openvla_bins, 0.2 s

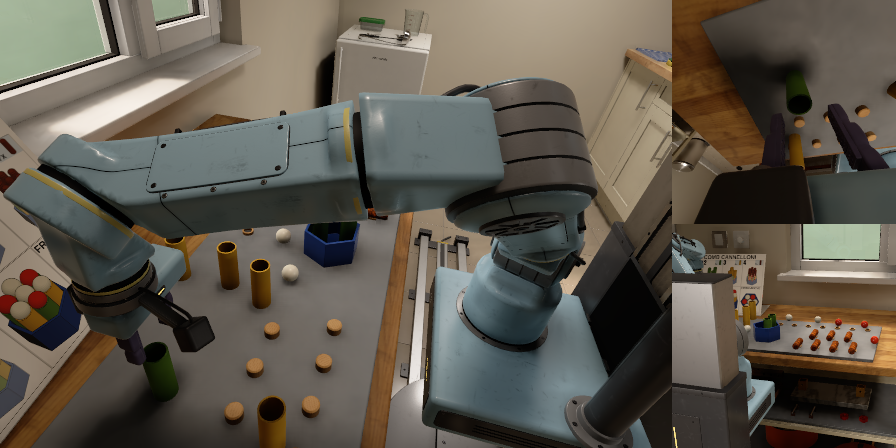R -213 135 420, -9 80 59, 24 -55 80, 44. Base. Camera 495, 8 -81 -59

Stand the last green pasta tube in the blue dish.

127 140 136 128 128 128 157 128 128 128
